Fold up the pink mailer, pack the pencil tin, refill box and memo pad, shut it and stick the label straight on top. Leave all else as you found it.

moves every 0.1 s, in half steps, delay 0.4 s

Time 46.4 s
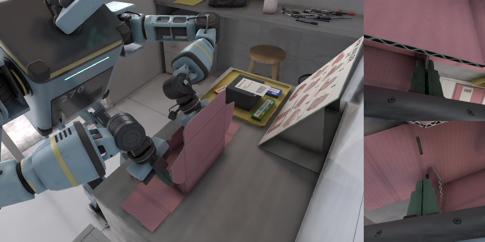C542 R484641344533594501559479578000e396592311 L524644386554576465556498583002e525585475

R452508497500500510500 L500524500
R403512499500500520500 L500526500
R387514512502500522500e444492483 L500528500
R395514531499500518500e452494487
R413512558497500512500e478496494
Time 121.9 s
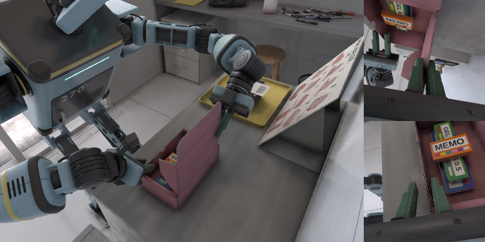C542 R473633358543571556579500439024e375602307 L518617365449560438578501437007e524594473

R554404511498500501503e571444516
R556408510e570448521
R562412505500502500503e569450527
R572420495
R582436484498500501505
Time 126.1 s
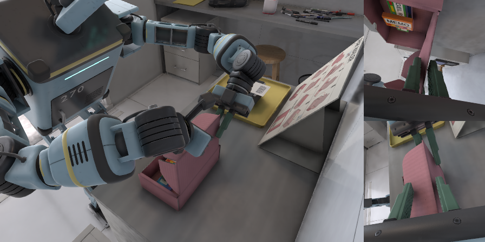C542 R509602355534568565578519440038e416588322 L518617365450560438578500437020e524594473

R489514509492500496500 L543518545504490499500
R475520520487500490500e461506472 L543534535508502494469
R466528524483500485500 L535546513514508489500
R464534525481500485503 L525552493519512485480e497490454
R466540524479500486500 L512560476519514485500e494490437
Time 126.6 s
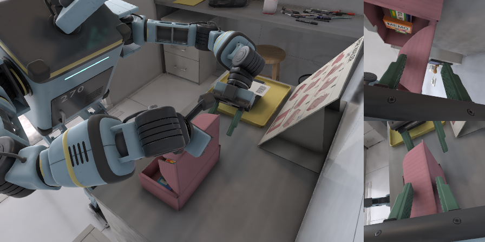C542 R508603356533568565578519440038e416588322 L522617371455560434583501444051e525595481

R469544522479500489500 L498566468519512488494
R474546518479500489500 L481560469512506493500
R480548513479500489500 L466546473
R491532507 L475526484
R498516501494500499500 L491510495
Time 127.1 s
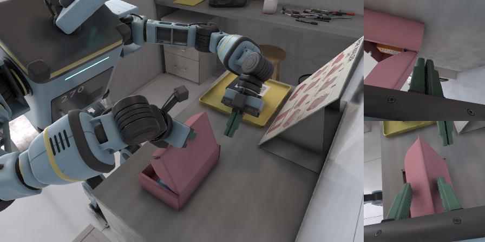C542 R500608362542572555579500439042e405590314 L530629373457572446578500438002e524594475

hold
hold
R498522501491500495500
R494536505483502491500
R491540505480502490500
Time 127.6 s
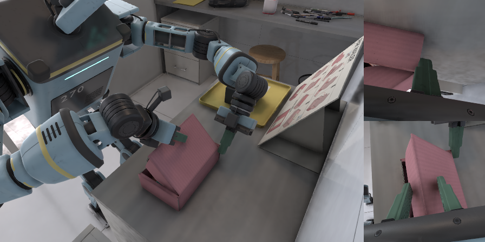C542 R495616366548575545579486440042e400591312 L525639368458576451577501436000e523597468

R492538503480502490500
R495534504483502491500
R495528504484502489500
R495524504488502491500
R494522505492502493514
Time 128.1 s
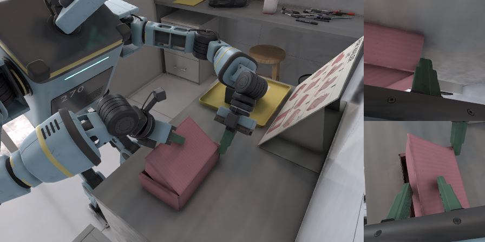C542 R493620367553577537577475441042e398592311 L525639368458576451577501436000e523597469

R486520511
R477520516500500500518
R477522516502500503500
R483526514503500508500e496506498
R489528509505500509500e500506500
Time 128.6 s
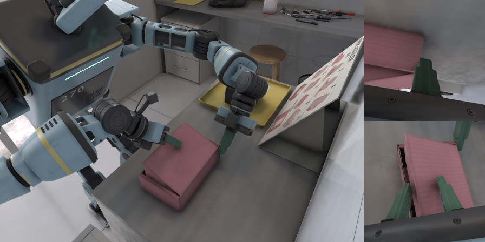C542 R491626369560575527573461444048e395594310 L525639368458576451577501436000e523597469

R494526505506500508500e501508502
R495522504
R498514501
hold
R500504500
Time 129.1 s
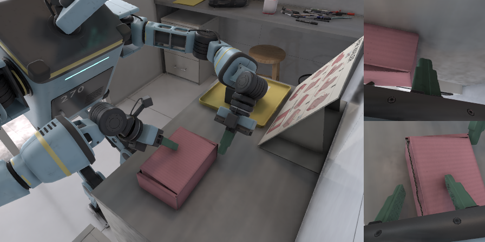C542 R487632372558577528574464443066e394596310 L525639368458576451577501436000e523597469

hold
hold
R500462497 L516458511504502499510
R501426489502498503484 L531416524510502497518e503444498
R504426459508498507500 L531396537518502494500e504424492
R506456429514498512473 L525408549525504493518e498430497
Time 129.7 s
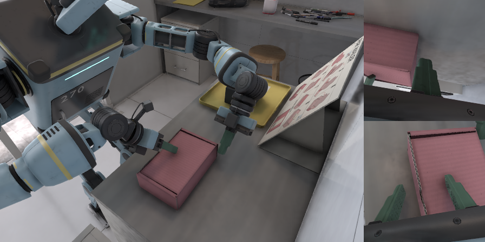C542 R486635373557577529575467442066e393597310 L525639368458576451577501436000e523597469

R507470411518498514500 L537436567527504489500e501442504
R508474410518498514481 L553466588529502485513e503456520
R507478411517498515500 L563488600529502485500e504468528
R507476411517498515480 L566496601528502483512e503476530
R507478408518498514500 L566502601529502485500e503478523
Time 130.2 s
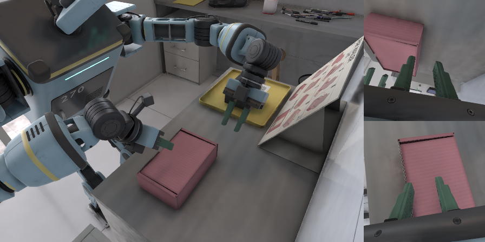C542 R487622362551578536577476441034e391591309 L532618377461585464576506435031e523584468

R506480417517498512500 L566502601530502489512e501482514
R503486449509498508500 L566500601529504495500e500486503
L566504601530504499512e497492492
L567502600530504502500e494492477
R500502500 L565506596528504503508e490498462
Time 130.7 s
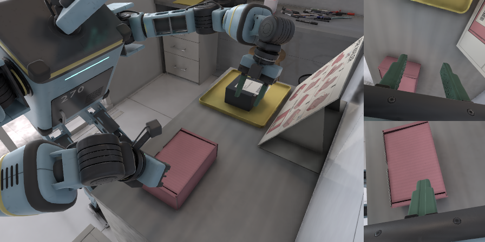C542 R488615337540577550580497441000e390590308 L550615404474596488576513436063e524575475

L554526582525502503500
L542544564520502502500
L524536534511502501500
L509514511
L500502500502500499500
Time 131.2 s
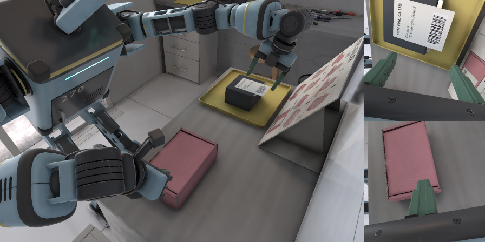C542 R488614333538577552581500441000e392590309 L568616430473595514574530440088e523573471

hold
L500504500
L491522505
L480542513
L477548516
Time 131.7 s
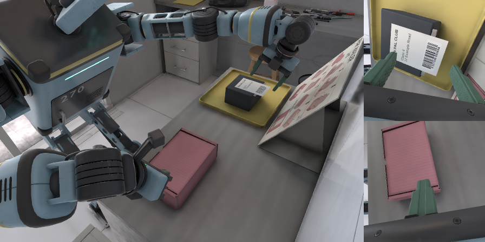C542 R488614333538577552581500441000e392590309 L572621437472594521574535442088e522577465

L483542511
L488528507500500500497
L492510506500500500497
L497494502500500500491
L506484495
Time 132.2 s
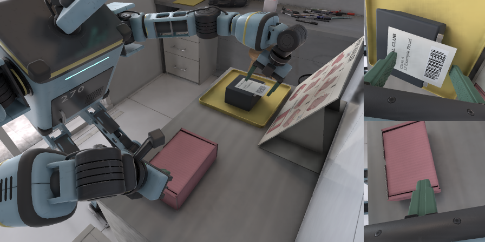C542 R488614333538577552581500441000e392590309 L568631439473594521573535442088e525581479

L511480491500500500475
L513476490
L508480494
hold
hold
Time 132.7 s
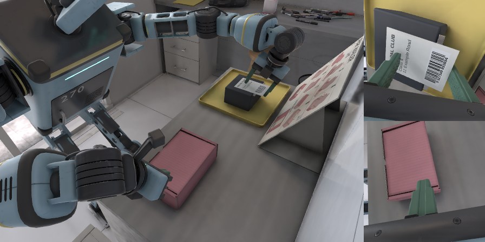C542 R488614333538577552581500441000e392590309 L569629439473594521574535442062e525580478

hold
L500500500500500500481
hold
hold
hold
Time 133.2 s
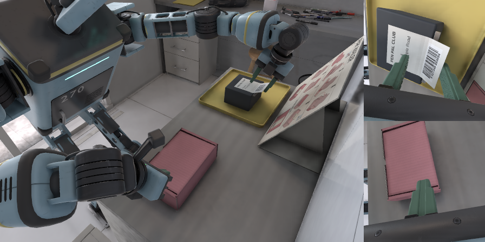C542 R488614333538577552581500441000e392590309 L570627438473594521574535442051e524579475

L500500500500500500468
hold
hold
hold
hold
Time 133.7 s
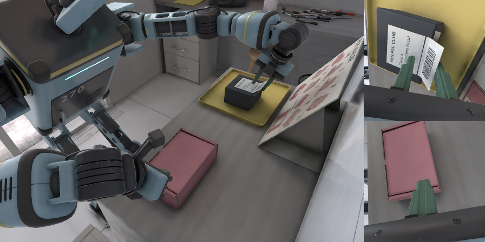C542 R488614333538577552581500441000e392590309 L570627438473594521574535442025e524579475

hold
L492470506497502500500e502478522
L483438514494508499500e500458548
L470414521486526495500e496446576
L464412518478544492500e492448590
L459430499475554491500e491462573
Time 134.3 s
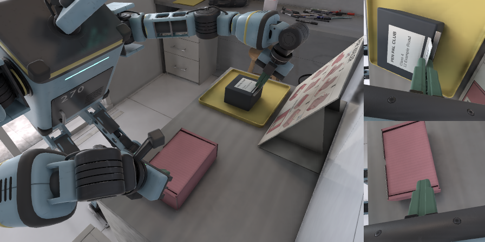C542 R488614333538577552581500441000e392590309 L569625438473594521573534441000e525577477

L453454473477558493500
L450476445479560493500
L445492429482560494500
L443500423484562492500e501496484
L443500423485562491500e500494480
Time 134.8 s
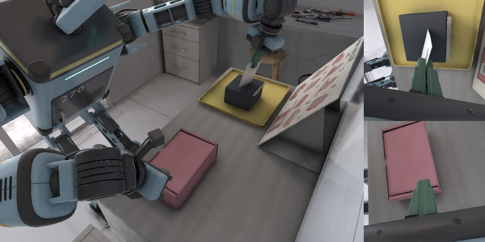C542 R488614333538577552581500441000e392590309 L561607441484598513550520416000e523567493

L441498421487562490500e501494469
L441500421490560490500e500496462
L443500423489560489500e499494463
L444500425490560487500
L446498428492560483500
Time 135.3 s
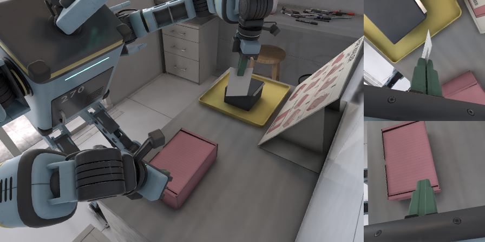C542 R488614333538577552581500441000e392590309 L544605419497600503490503401000e523566491

L447502429492560481500
L450502433493560478500
L451502434494560477500e492490461
L452502436495558474500e490488462
L454502437496556472500e489490460
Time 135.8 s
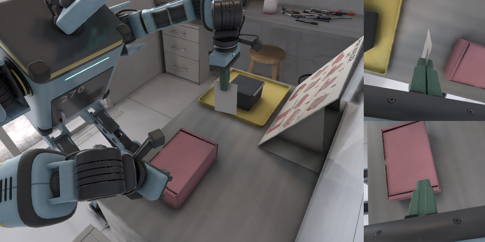C542 R488614333538577552581500441000e392590309 L530605401508600495442501419000e523565482

L455504439499554470500e487490457
L455502439501554469500
L455502439503554468500
L455502439504552466500
L455502439506552462500
